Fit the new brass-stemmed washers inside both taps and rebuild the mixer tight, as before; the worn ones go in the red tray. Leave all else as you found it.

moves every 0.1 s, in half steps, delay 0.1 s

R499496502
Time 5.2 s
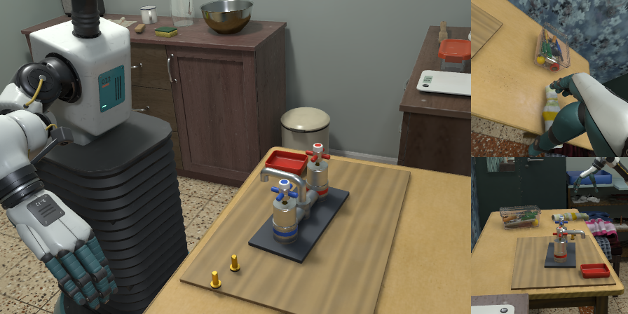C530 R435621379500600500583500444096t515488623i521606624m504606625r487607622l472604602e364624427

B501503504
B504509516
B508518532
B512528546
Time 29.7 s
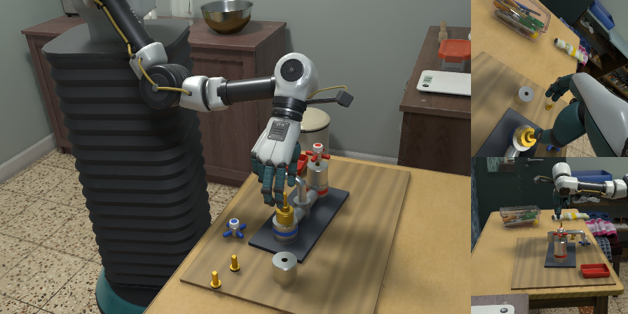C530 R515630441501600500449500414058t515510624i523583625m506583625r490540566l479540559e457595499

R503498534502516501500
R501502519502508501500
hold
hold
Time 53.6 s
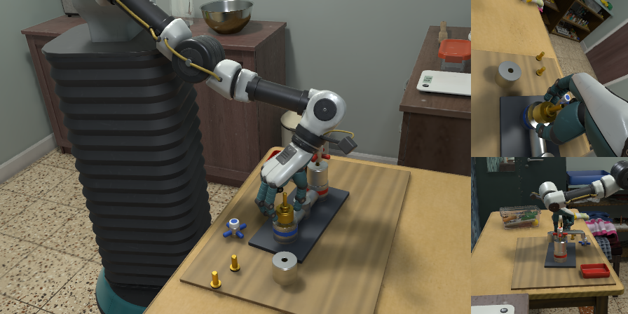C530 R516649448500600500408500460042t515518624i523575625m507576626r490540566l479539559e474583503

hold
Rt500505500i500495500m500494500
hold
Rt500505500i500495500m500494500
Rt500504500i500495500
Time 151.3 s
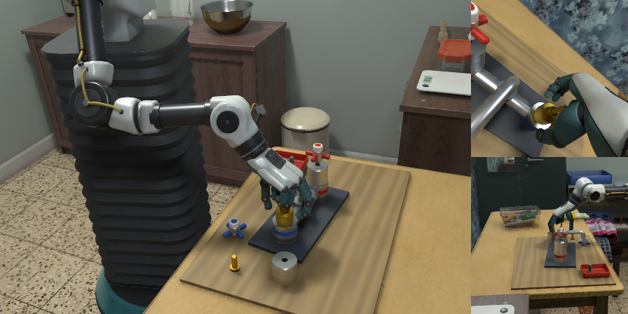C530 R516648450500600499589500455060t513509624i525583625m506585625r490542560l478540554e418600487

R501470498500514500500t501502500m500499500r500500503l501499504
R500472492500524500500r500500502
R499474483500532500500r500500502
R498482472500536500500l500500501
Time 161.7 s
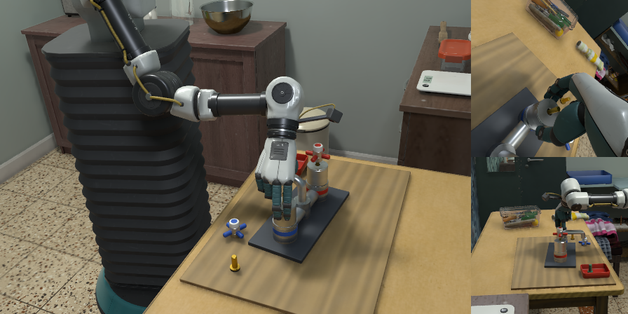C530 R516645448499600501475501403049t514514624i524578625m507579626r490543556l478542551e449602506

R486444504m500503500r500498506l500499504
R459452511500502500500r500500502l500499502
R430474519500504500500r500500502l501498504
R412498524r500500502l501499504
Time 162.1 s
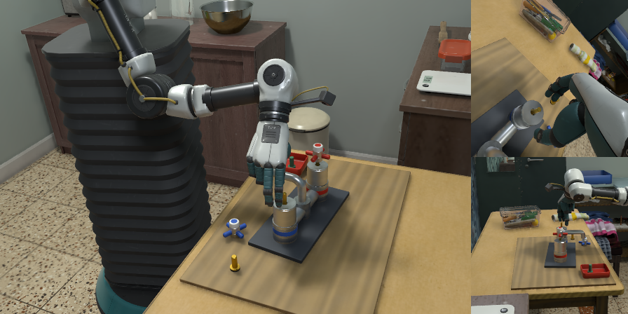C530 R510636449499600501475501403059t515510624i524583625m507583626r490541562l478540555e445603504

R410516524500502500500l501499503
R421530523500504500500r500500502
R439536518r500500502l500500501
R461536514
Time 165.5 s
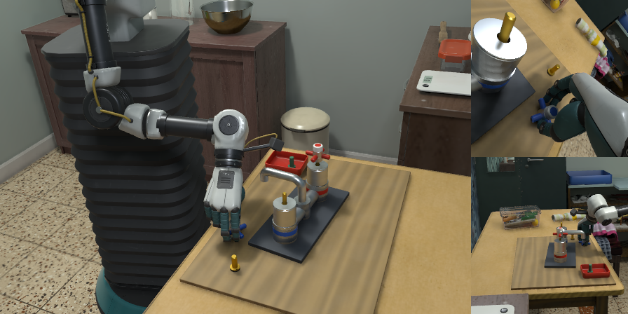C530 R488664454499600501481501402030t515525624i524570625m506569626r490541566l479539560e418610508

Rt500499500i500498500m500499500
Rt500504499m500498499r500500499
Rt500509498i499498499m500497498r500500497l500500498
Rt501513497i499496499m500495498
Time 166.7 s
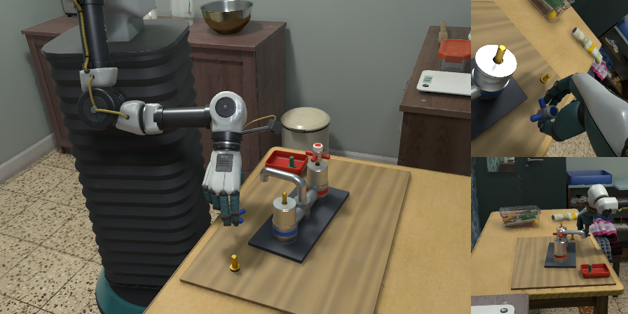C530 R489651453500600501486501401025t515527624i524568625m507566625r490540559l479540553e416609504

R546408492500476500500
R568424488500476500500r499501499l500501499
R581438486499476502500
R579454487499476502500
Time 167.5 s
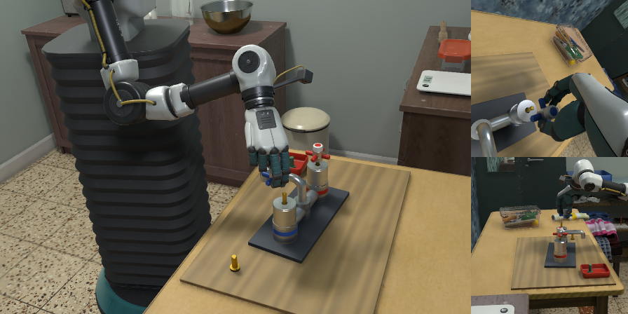C530 R512628449499600500519501402025t515527624i524567625m507566625r490542556l478542551e434604498

R506500502500496500500
hold
R499496502
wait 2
R502496501
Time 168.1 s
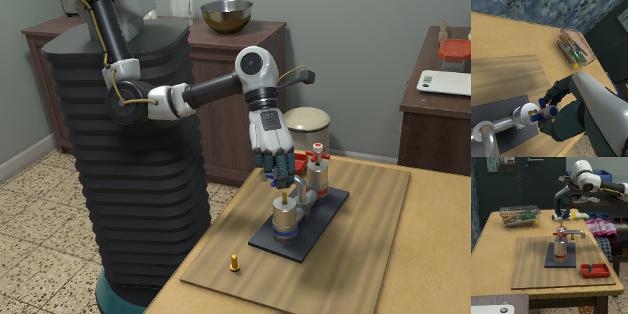C530 R514629449499600501521501402025t515527624i524567625m507566625r490542556l478542551e435603498

R507498498
R509500496
R507500496
R507502498
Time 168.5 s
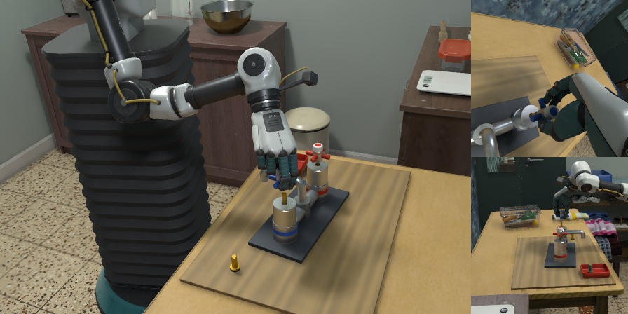C530 R515629448499600501521501402025t515527624i524567625m507566625r490542556l478542551e437603498

R504504499
R502506501
R501506502
R499508504
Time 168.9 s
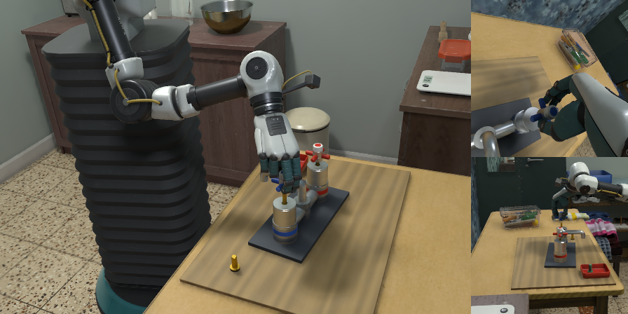C530 R516631447499600500521501402025t515527624i524567625m507566625r490542556l478542551e438603498

R499508504
R499508502
R499506502
R499506502
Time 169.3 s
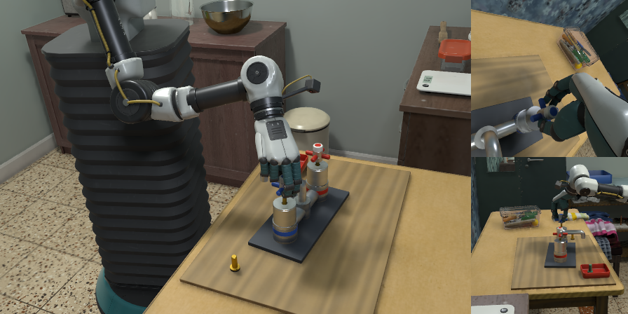C530 R516634447499600501521501402025t515527624i524567625m507566625r490542556l478542551e437603499

R499508502
R499508502
R498506501
R498504501
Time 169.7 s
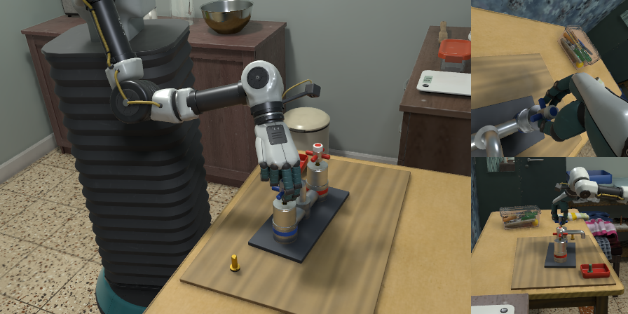C530 R516636447499600501521501402025t515527624i524567625m507566625r490542556l478542551e437604500

R499504502
hold
R499496502
hold
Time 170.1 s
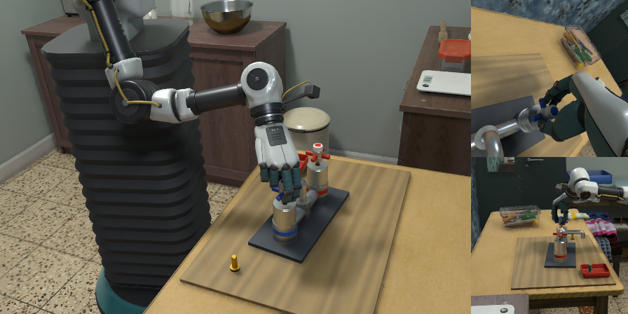C530 R516636447499600500521501402025t515527624i524567625m507566625r490542556l478542551e437604500

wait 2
Rt502511498m499495499r500501500
hold
Rt501508498i500496499m499496499
R501498504t500503499i500499499m500499499r500499500
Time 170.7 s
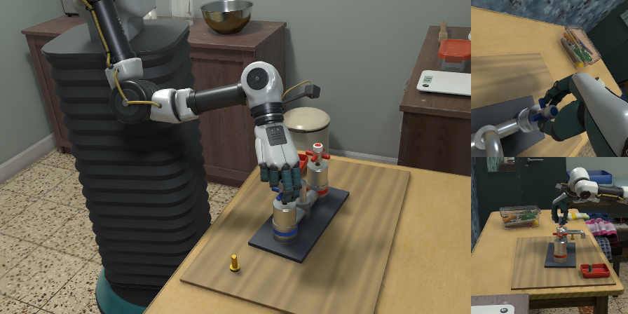C530 R516636447499600501521501402025t516527624i524567625m507567625r490543556l478542551e437604500

Rt500499500i500501500m500501500
Rt500497500i500503500m501503500
Rt500495500i500505500m500505500
Ri500504500
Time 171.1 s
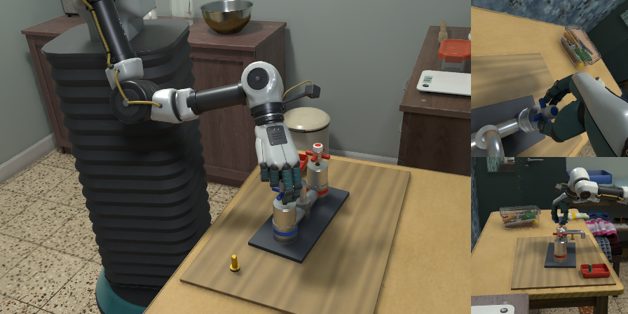C530 R516636448499600501521501402030t515524624i524570625m507569625r490542556l478542551e437604500

Ri500502500r500500501l500499501
Rm500501500r500499502l500499503
R499492502m500501500r500498506
R499480502r500499505l501499506
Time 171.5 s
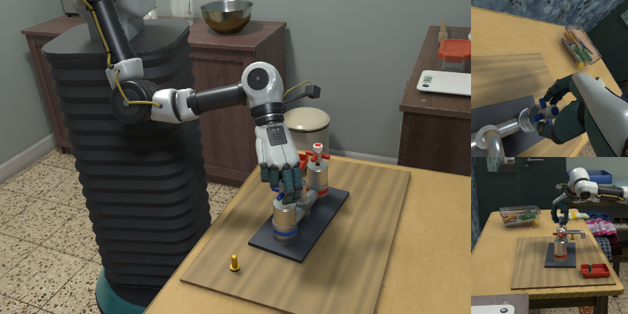C530 R516636448499600501521501402036t515521624i524573625m507572625r490541558l478541552e437604500

R499466502l501500504
R499458502r500500502l500500503
R498456501r500500502l500500502
R499460498r500500502
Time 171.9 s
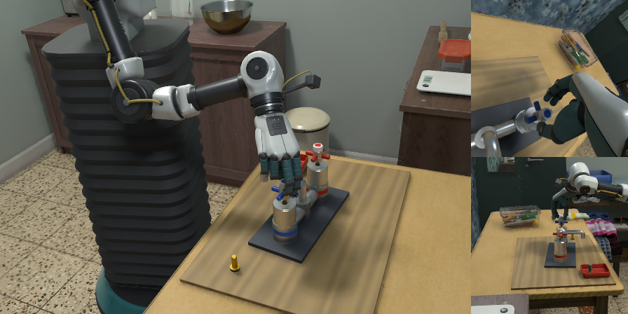C530 R516630447499600500521501402037t515521624i524573625m507573625r490541563l478540557e438603499

R502462494r500500502
R504472485r500500502l500500501
R505484476
R505500476r500500501l501499501
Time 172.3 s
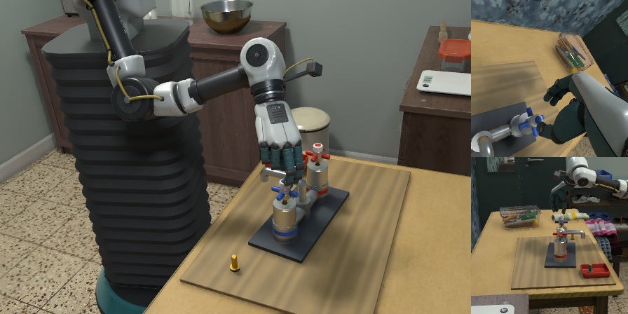C530 R517624445499600501521501402037t515521624i524573625m507573625r490540565l478540559e440601496

R503510482
R502516492
R501518498
R499518502
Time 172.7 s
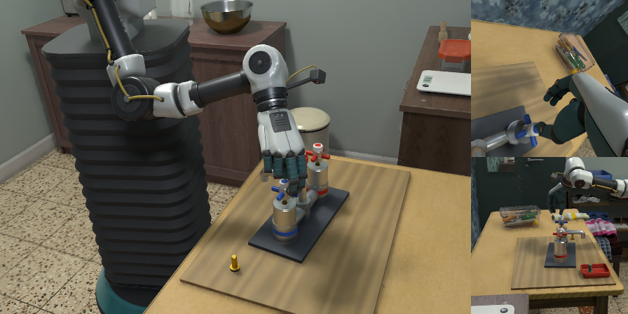C530 R518627441499600501521501402037t515521624i524573625m507573625r490540566l479539560e440600494

R497518503
R497520503
R498526501t500499501
R498532501
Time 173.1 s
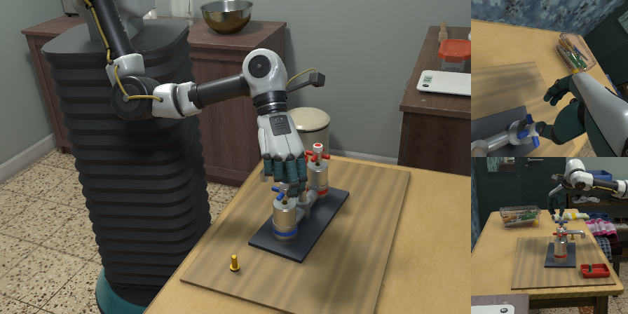C530 R518628441500600500522500402036t515521624i524573625m507573625r490540566l479539560e440600494

R498536501
R497536503
hold
hold
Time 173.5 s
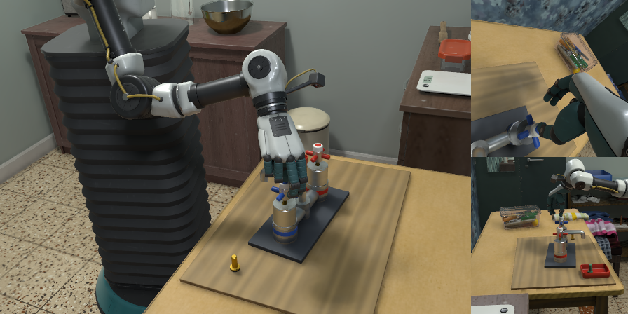C530 R518628441500600501522501402037t514521624i524573625m507573625r490540566l479539560e440600494

R497522503t502498501i500501500m500501500
R496504505
R501478513
R509454526
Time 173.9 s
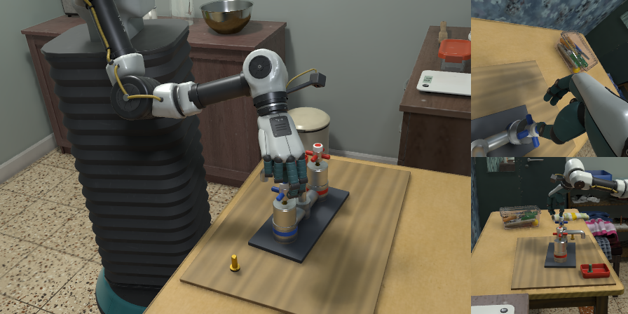C530 R518628441499600502521502402038t515520624i524573625m507574625r490540566l479539560e440600493

R526442555
R537452581t500501500
R544470594
R547484595
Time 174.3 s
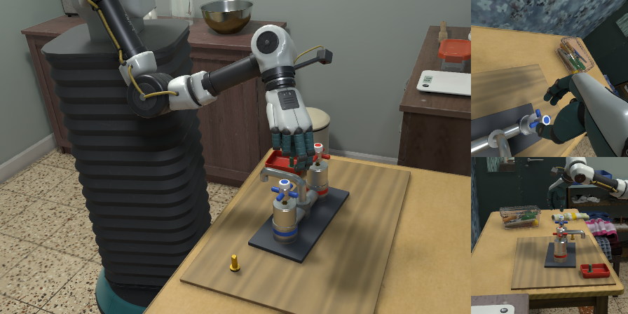C530 R524619453499600501521501402040t516519625i524574625m507574625r490540566l479539560e447601501

R548492593
R546494592t499500500
R541494587
R535498579
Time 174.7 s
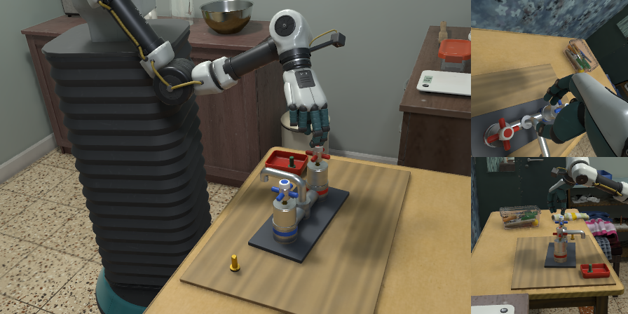C530 R534618473499600500521501402039t515520625i524574625m507574625r490540566l479539560e458601519

R524510555
R515518534
R506516514
hold
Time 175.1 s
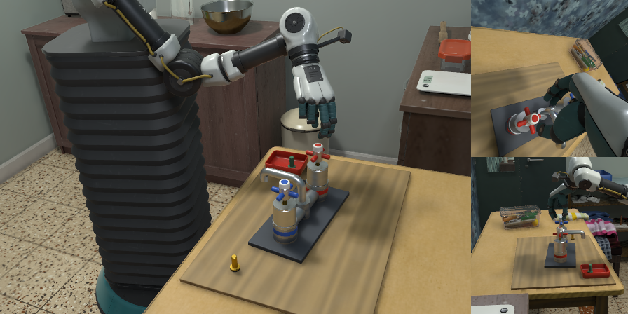C530 R539620483499600500521501402039t515520625i524574625m507574625r490540566l479539560e462600530

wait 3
R499496504
hold
R497496503
hold
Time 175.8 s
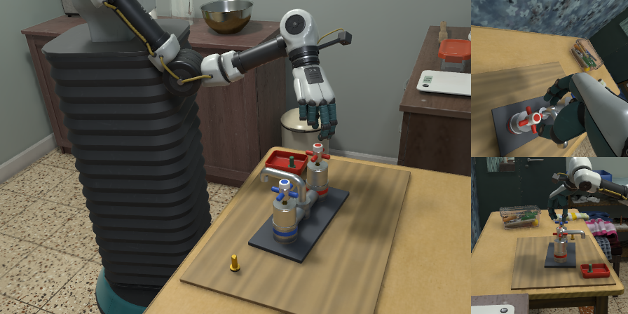C530 R539621483499600501521501402039t515520625i524574625m507574625r490540566l479539560e462600530

hold
hold
R498508501
R498522501
R498542501500502500500
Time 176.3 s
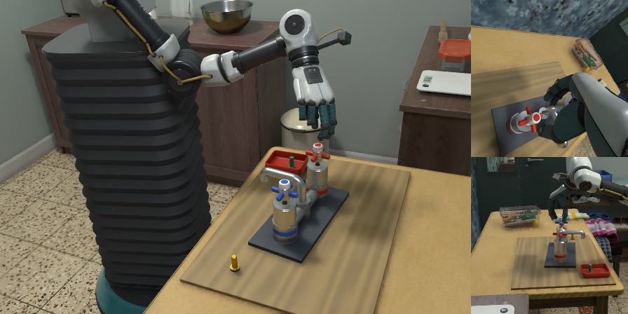C530 R538621483499600501521501402039t515520625i524574625m507574625r490540566l479539560e462600530

R498552501500504500500
R497552503
R499542502
R499532502
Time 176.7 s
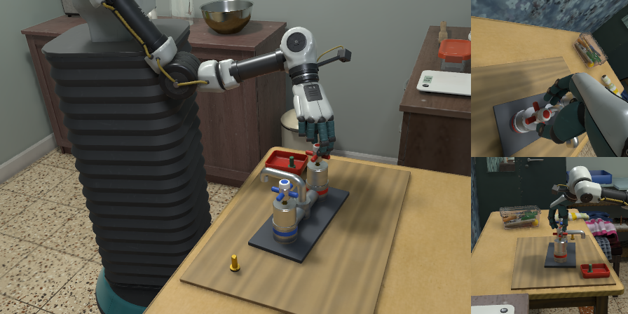C530 R538632483499600501520501402039t515520625i524574625m507574625r490540566l479539560e459602531

R498520501
R497508503
hold
hold
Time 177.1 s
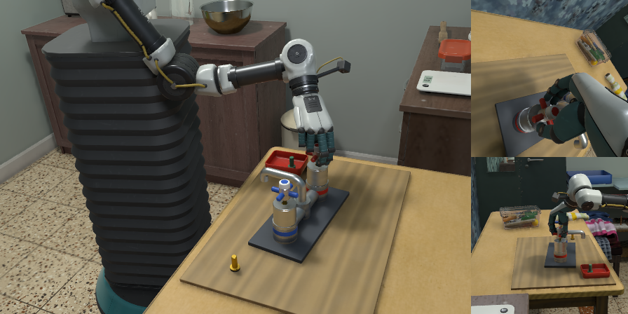C530 R538637483499600501520501402039t515520625i524574625m507574625r490540566l479539560e458602531

R499496502
hold
Rt500506500i500496500m500495500
hold
Rt500506500i500496500m500495500
Rt500506500i500496500m500495500
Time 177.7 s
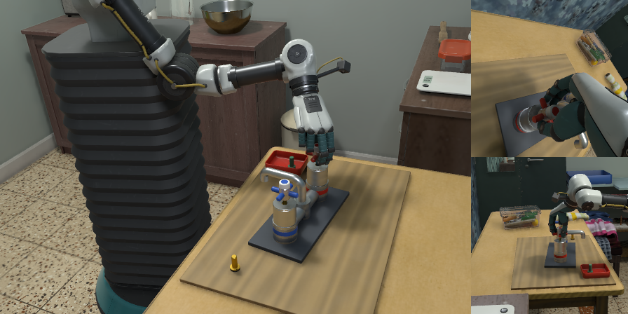C530 R538637483499600501520501402030t515524625i524570625m507570625r490540566l479539560e458602531

Rt500506500i500496500m500495500
Rt500500499i500501500m500497500
Rt501515495i499494498m499494497r500500499l500500499
Rt503530489i498487496m499488494r500500497l500500497
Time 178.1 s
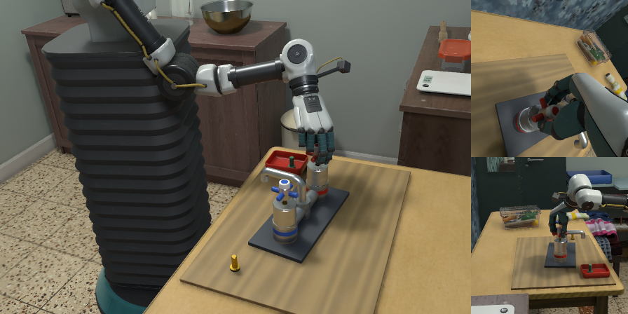C530 R538637483499600501520501402027t515526625i524569625m507567626r490540566l479539560e458602531

Rt504534486i498484495m499485493
Rt503526491i499488497m499488496r500500497l501500497
R498492499t503529488i499486496m499487494r500500497l501501497
R498488499t502527489i499487496
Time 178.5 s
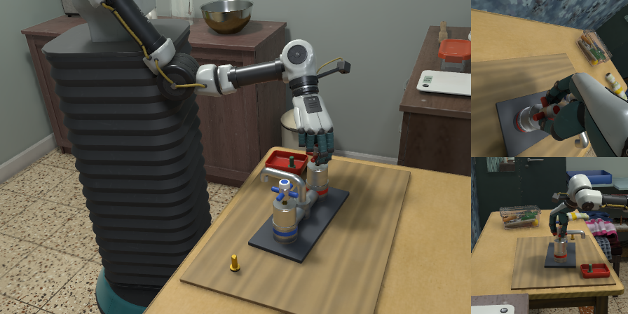C530 R538637483499600501520501402022t515530624i523567625m507565625r490540562l479539556e458602531

R500484500t502527490m499487495r500500497l500500498
R500480500t503531488i499485496m499486494l500500498
R500478500t503534485i499484495m498484493r500501497l500500498
R498480501t504536483i499484494m498484492l500501498
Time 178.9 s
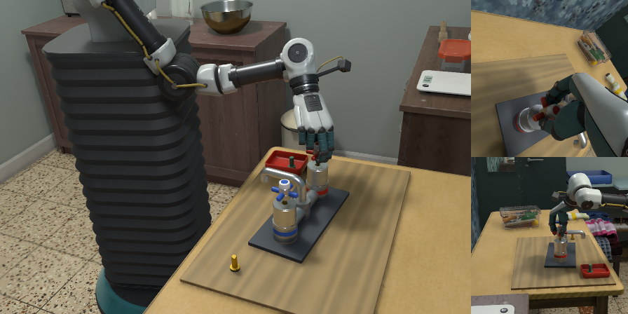C530 R539636483499600501520501402020t515530624i522565625m507564625r490540559l479540553e458602531

R498490501i499485495
Rt504534484i499485495m499484493r499501499l500501499
hold
R499496504
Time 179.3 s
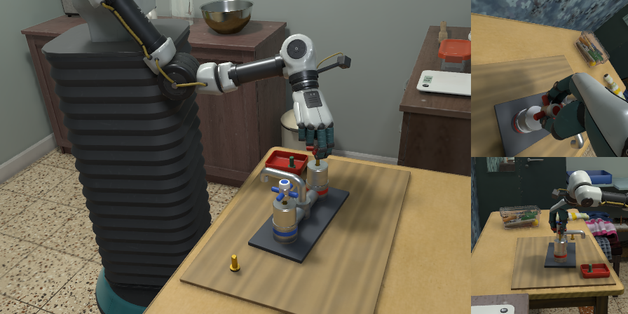C530 R538634483499600501520501402015t515533623i523563624m505563624r490541557l479541552e459602530

Rr500501499l500501499
R497494503t504532486i498487496m501486495
R499482504t503525490i499491497m501489496r500501499
R503472505t502520493i499493498m500491497
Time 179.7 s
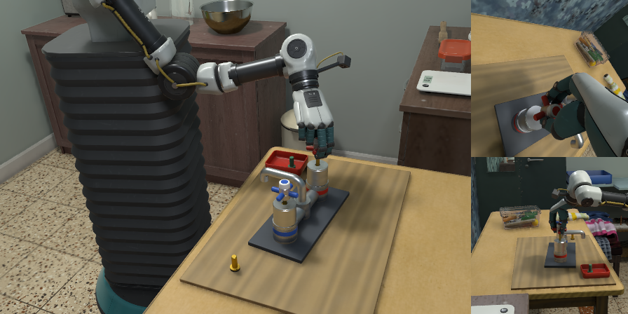C530 R538634483499600501520501402015t514533623i523563624m506563624r490542556l478542551e459602531

R521472521500496500500t502517494i500494498m499492497
R541484537500492500500t501515496i500495499m499493498
R558508552500486500500t501513496m500494498
R566530559498480499500t501512496i500496499
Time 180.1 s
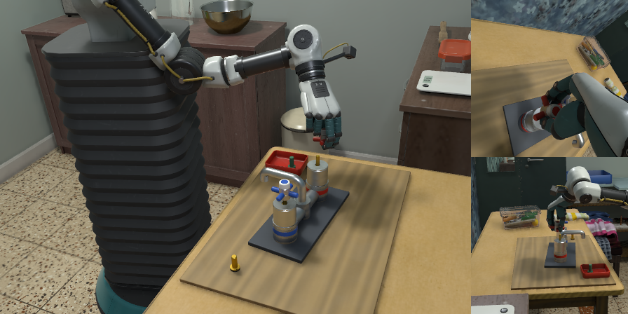C530 R544630488499600501523501403017t514532624i523564624m506564625r490543556l478542551e463600533

R566550561499476498500t501511497
R558560552501476498500i499497499
R539576536501476498500t501510497m499495498
R522586523501476498500
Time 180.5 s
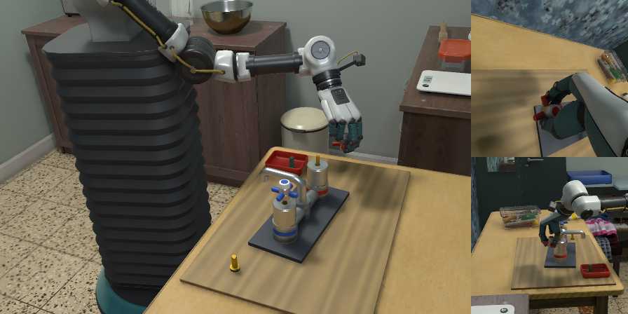C530 R557642499498600500539501408017t514531624i523564624m507564625r490543556l478542551e469595538

R507584510501476498500
R501568502501478498500
R498554501500482500500
R498538501500488500500
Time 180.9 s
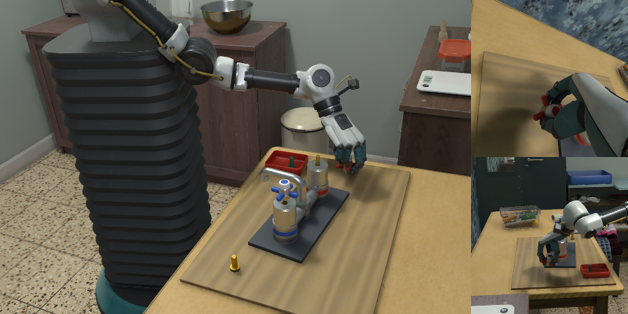C530 R560659501499600500554501416017t514532624i523564624m506564624r490543556l478542551e469595537

R498524501t501509498
R498514501501498498500
R499508502
R498506501
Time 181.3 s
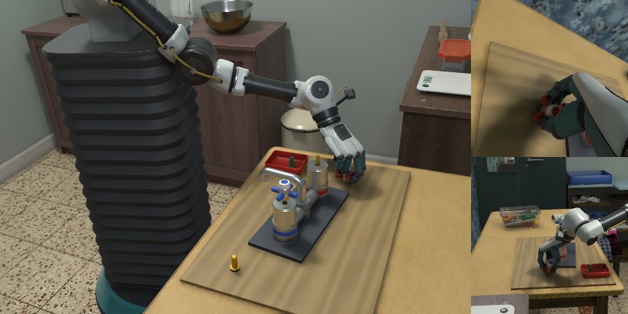C530 R559664501499600500557501418017t514531624i523564624m506563624r490543556l478542551e469595536

hold
R498498501
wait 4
R500496500
hold
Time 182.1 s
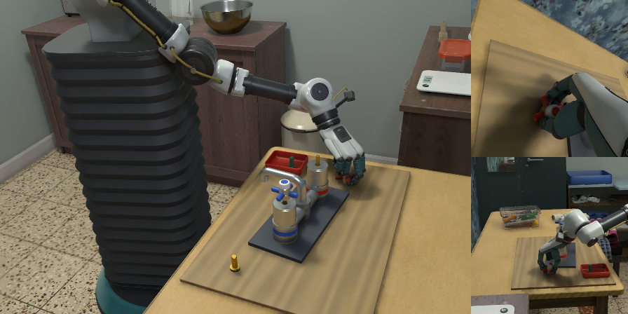C530 R559665501499600501557501418017t514531624i523564624m506563624r490543556l478542551e469594535

hold
hold
R498494501t500505499i500499500m500498500
Rt500501500i500499500m500499500
R498494501t500498500i500502500m500502500
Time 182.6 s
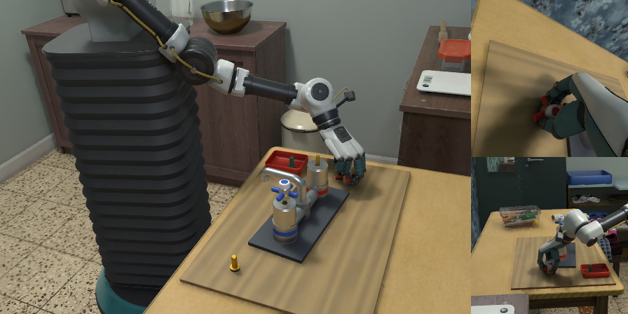C530 R560665500499600501557501418018t514531624i523564625m506564625r490543556l478542551e470594535

R499492502t500496500i500504500m500504500
R499482502t500488500i500512500m500511500r500499502l500499501
R499470504t501480500i500520501m500519500r500497503l501498505
R497458503500506500500t501484500i501514501m500514500r500498506l500499504
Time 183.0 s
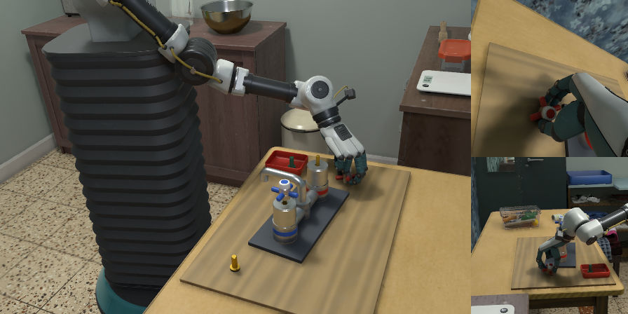C530 R560663500499600500557501418035t514522625i523573625m506572625r490542557l478541551e469595535

R498446501500512500500t501491500r500499504l501498504
R496432499498522499500t500498500l501499504
R491426495498528501500r500500502l501499504
R481424488500534500500r500500502
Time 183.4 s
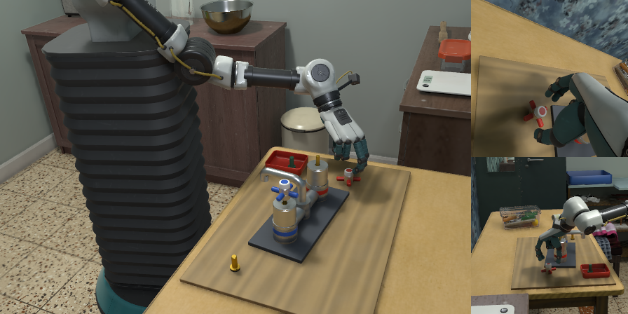C530 R559652500499600500548500412058t515510625i524583626m506583625r490540562l479539557e468595537

R469430478500536500500r500500502
R455442468499536502500r500500502l500500501
R448448462499534502500r500500502
R445456459500534500500r500500502
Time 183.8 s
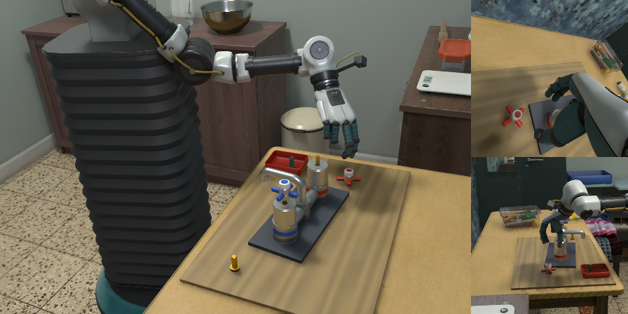C530 R552638495499600500524501403058t515510625i524583626m506583625r490540564l479539559e468595538

R447462460500536500500
R452466465499536502500
R460470472499532502500
R469476478499524502500
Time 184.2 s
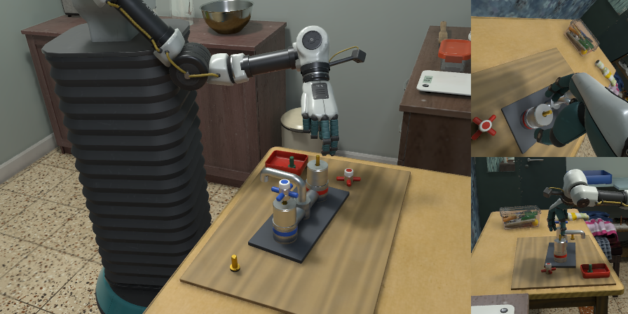C530 R542631487499600501499501400058t515510625i524583626m506583625r490540566l479539560e466597534

R477482485500516500500
R488488492500508500500
R494494498
hold
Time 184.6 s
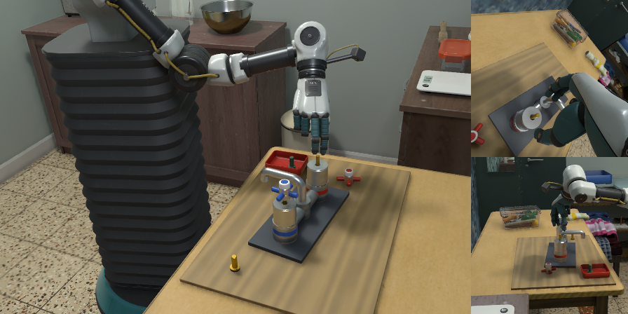C530 R538629483500600501488501401058t515510625i524583626m506583625r490540566l479539560e466597531

hold
R499510502
R499526502
R498546501
R498554501
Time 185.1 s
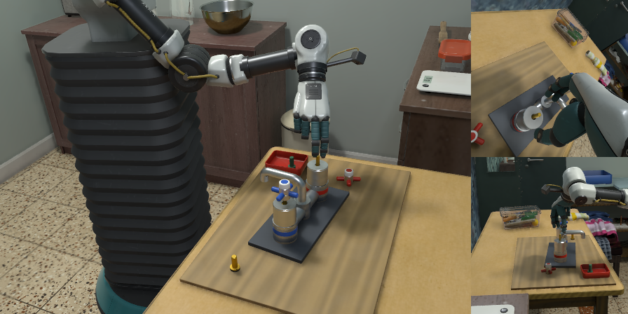C530 R538632483499600501489501401058t515510625i524583626m506583625r490540566l479539560e465598531

R498554501
R499546502
R499534504
R497522503
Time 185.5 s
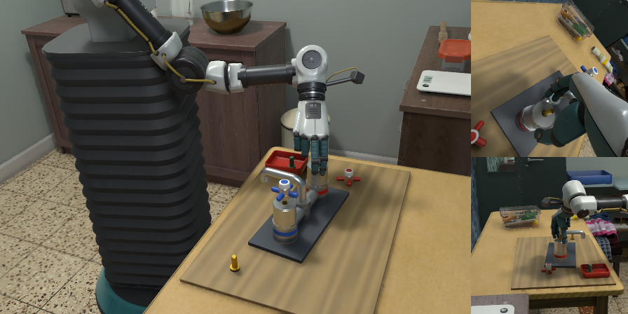C530 R538643483499600501489501401058t515510625i524583626m506583625r490540566l479539560e464599531

R497508503
hold
R499496502
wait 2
Rt500505500i500495500m500495501
hold
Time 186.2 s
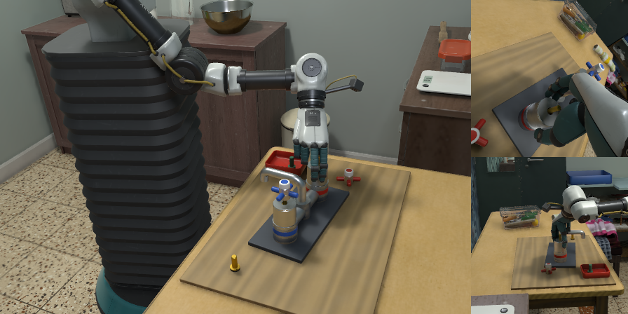C530 R538646483499600501489501401058t515510625i524583626m506583625r490540566l479539560e463599531

Rm500495500
Rt500504500i500495500m500494500
Rt500504500i500494500m500494500
Rt500504500i500494500m500495500
